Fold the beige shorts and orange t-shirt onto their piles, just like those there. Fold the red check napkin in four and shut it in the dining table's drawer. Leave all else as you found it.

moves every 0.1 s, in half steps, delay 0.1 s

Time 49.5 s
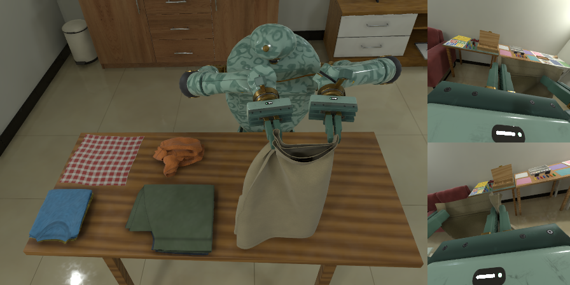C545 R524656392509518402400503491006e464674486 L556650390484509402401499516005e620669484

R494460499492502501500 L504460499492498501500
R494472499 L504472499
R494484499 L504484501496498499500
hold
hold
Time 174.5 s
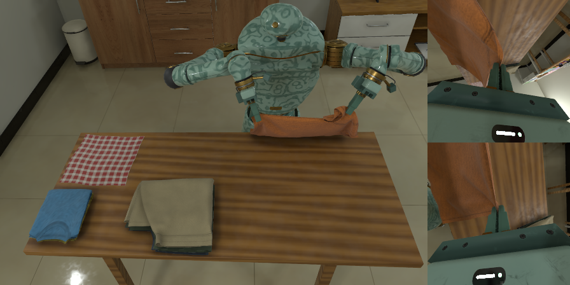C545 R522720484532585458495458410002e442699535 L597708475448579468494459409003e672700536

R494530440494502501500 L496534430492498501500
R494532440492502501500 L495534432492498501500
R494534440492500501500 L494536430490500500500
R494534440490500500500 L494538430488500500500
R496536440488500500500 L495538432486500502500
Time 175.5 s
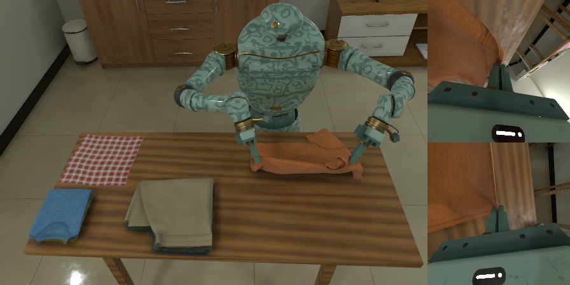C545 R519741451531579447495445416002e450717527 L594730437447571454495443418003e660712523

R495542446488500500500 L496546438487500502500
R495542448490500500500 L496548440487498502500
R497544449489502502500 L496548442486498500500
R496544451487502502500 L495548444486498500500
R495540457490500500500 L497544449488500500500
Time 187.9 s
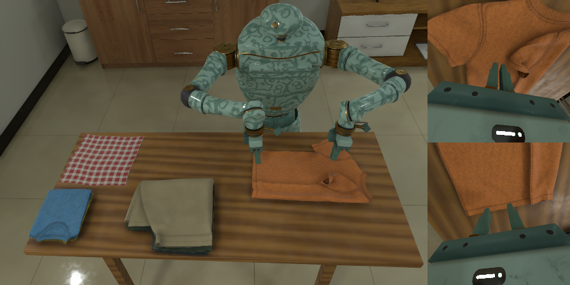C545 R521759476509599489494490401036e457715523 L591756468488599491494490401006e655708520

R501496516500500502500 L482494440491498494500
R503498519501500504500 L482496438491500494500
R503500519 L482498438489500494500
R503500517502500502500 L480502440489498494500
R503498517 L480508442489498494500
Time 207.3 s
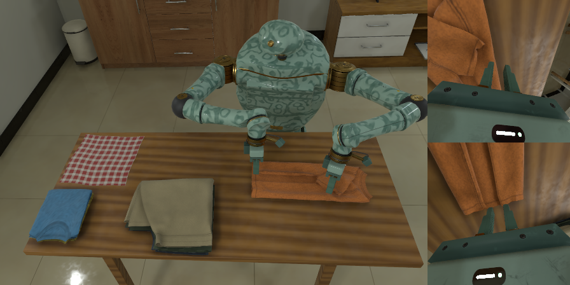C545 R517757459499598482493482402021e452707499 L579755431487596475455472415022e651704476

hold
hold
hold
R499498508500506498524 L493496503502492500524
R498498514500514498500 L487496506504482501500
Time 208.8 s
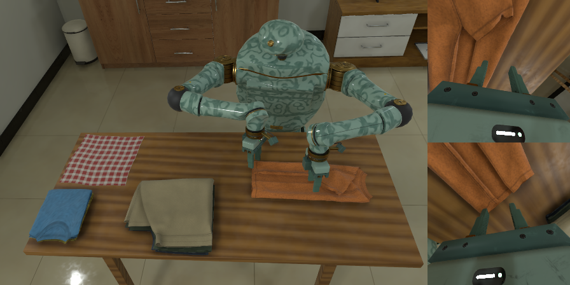C545 R516758469499599483443486419045e448700502 L563753436500599487517487402046e630702467

R500500512501530494500 L463498512508464499500
R500500510501530496500 L461500512508464501500
R503500509501528494500 L460500511504464501500
R503502507503530492500 L460500511502464498500
R501502506503530492500 L458502511500464498500
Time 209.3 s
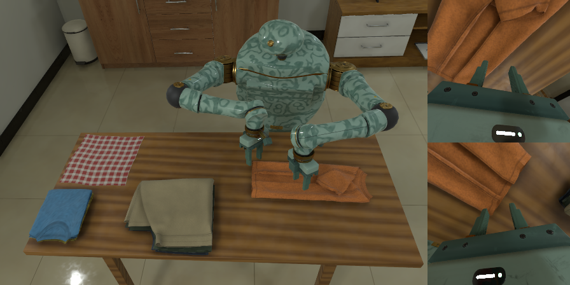C545 R516758472499599484424489436045e448697503 L554753438504600493547493412046e620703465

R503502505504530490500 L458504511498462498500
R503504505504530490500 L458506511498462500500
R503504505501530492500 L455508513498464500500
R505504505501530492500 L453510512498464498500
R505506505504530490500 L452510510498464498500
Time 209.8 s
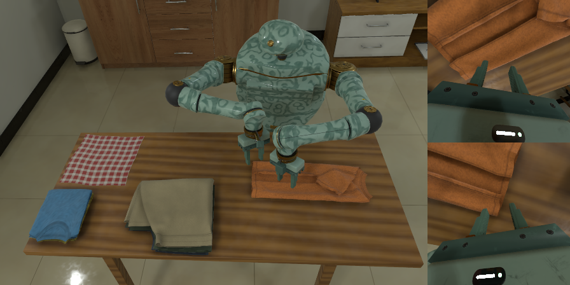C545 R517759473503599487408498461045e447696504 L542755441507600495575492434046e607704464

R503508505504530490500e496508501 L451514512498464498500
R504508503504530490500e496508501 L451516512498462500500
R506506503504530490500e496506501 L449514512498462500500
R506506503501530492500 L449514514498464498500
R506508503501528492500 L451516512498468498500
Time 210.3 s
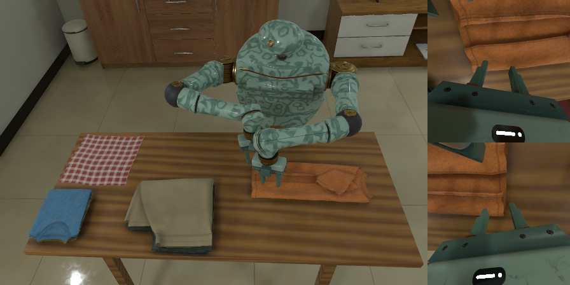C545 R518761474508599489401507489045e446697504 L528759444510599498593489465046e591708465

R506506501501524492500 L458514509498472500500
R506504501503516494500 L468508507498478500500
R504502501501510496500 L479506506498486500500
R502500500500506498500 L489504504
hold
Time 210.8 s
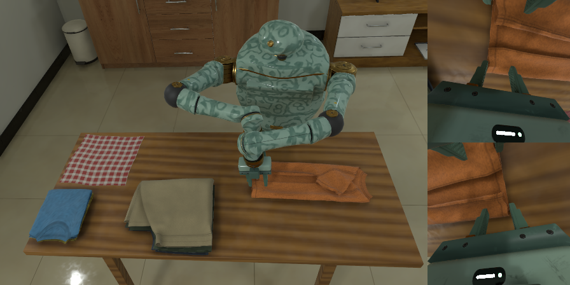C545 R520763474512599489401513510045e446698504 L517763446513599500599487488046e579711469

hold
hold
R502504502 L498504498500498502500
R502512502502500502500 L499510496
R500520502 L497518493500500502500
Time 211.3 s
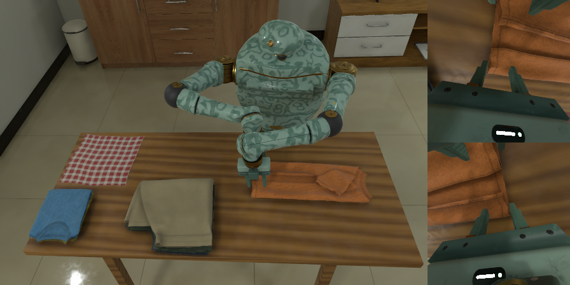C545 R520765474511599490401512510045e446698504 L517764445512599499599488489046e579712469

R500524502502500502500 L497522493
R500524502 L498522498500500502500
R500520500 L500520500
R500516500 L502514500
R500510500 L500510502
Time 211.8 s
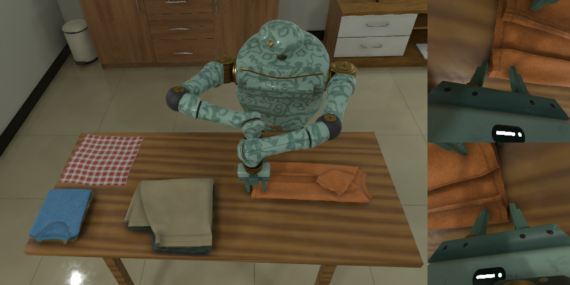C545 R520770474510599491401511510045e447701503 L517769444511599499599489489046e579715469

R500504502 L500506502
hold
hold
hold
R506502501500500500493 L506502501500500500493
R510504500 L510504500
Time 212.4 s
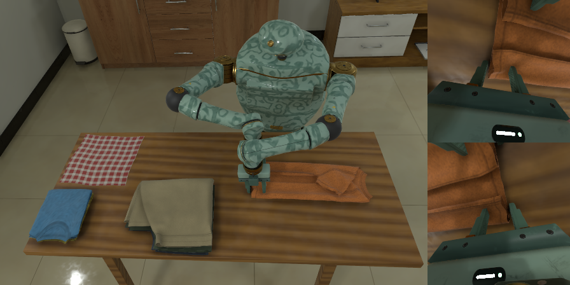C545 R520771474510599490401511510045e447702503 L517770444510599499599490489046e579716469

R514504498500500500493 L516504499500500498493
R519504497 L518504499502500498500
R519504497500500500493 L518504499502500500493
R517502497 L519504497
R514502498500500498493 L513502498500500498493
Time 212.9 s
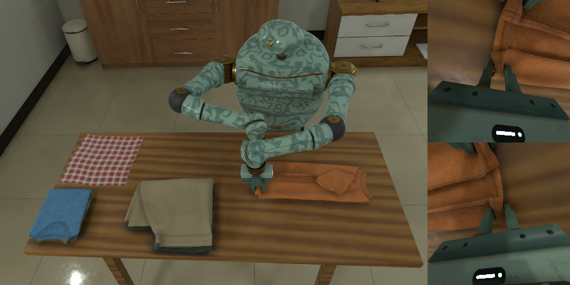C545 R523772474509599491401510510026e450702501 L520770444510600499599490489025e583716468

R508502499 L508502499
R502502500500500500493 L504504501500500500493
R502502500
R500504500500500500496 L502504500500500500496
hold
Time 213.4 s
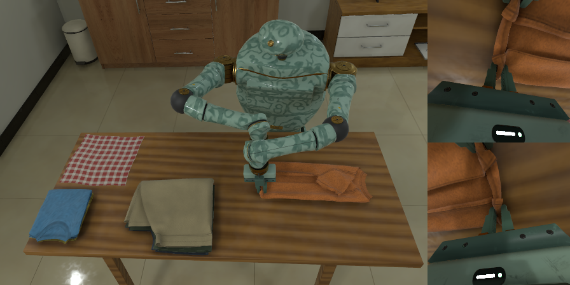C545 R525771473510599491401511510012e451702500 L522770444510599499599490489012e585716467

R500504500500500500497 L500504500500500500497
hold
hold
R504494501500500498500 L504494499500500498500
R506482501501500496500 L508482499501500496500
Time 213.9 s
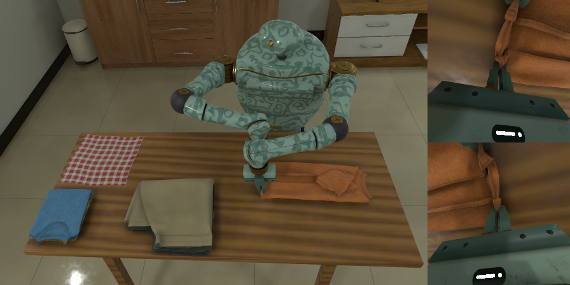C545 R525771473510599491401511510006e451702500 L522770444511599499599489489005e584715467

R510466500499500494490 L513468498499500494490
R513458498497500491500 L514460498499500492500
R510466500499500494500 L510466500499500492500
R506480501501500496500 L504478501
R504490501 L502490500500500498500
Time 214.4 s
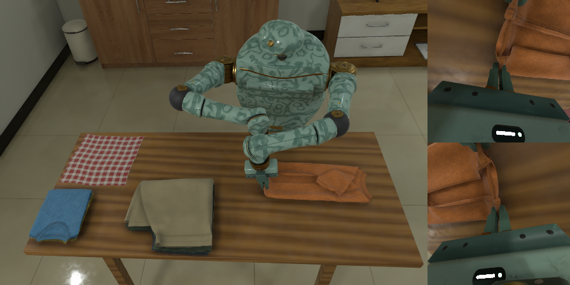C545 R527764473515598490402516510005e450699501 L524763443516599499598484489005e584709467

L502496500
hold
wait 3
L500502500
hold
hold
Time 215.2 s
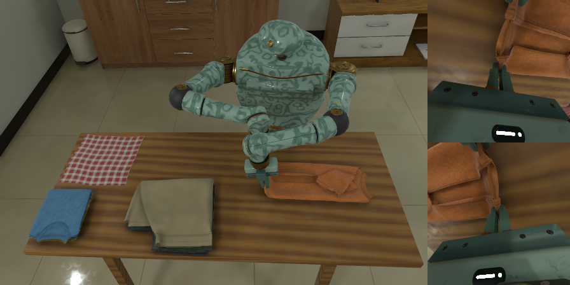C545 R528763473516598491402517510005e450699501 L525762443517599499598483489005e583709468

L500498502
hold
R502496500 L502496502
R506482501 L506482499e506496499
R514466500 L514466498e514486498
R527448498 L527450498e527470496
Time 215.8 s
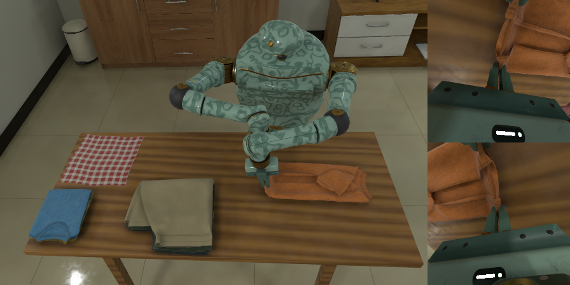C545 R529759473516598491402517510005e452696501 L526758443517599499598483489005e585707467

R537438498500500502500 L535438496500500502500e538466492
R543438497501500504500 L541438495501500504500e548468492
R547442496501500506500 L548444494501500506500e556468493
R549450496501500506500 L547452496501500506500
R545462498499500506500 L545460498501500506500
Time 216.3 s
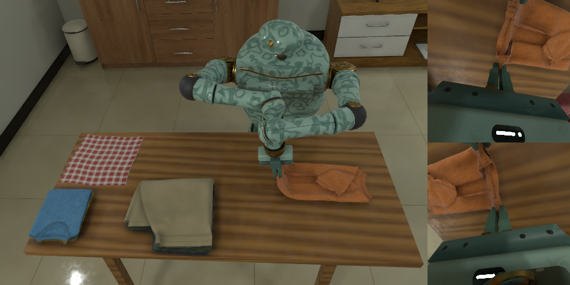C545 R539745471512599491401513510005e462686499 L536744442513599499599487489005e595700466

R537472498499500506500 L537472496501500506500
R531478497 L531480497
R518488499500500502500 L518488499
L506494501500500500500
hold
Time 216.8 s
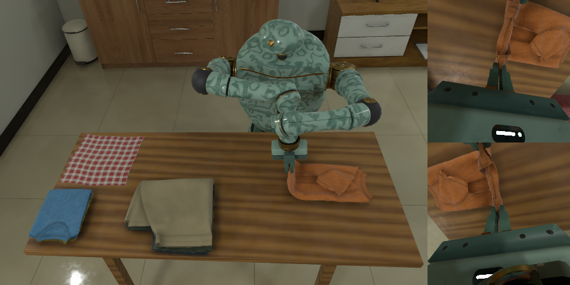C545 R547739471508599491401509510005e473680498 L544739441509600499599491489005e606696465

hold
hold
B499506500
B498518500
B497531500
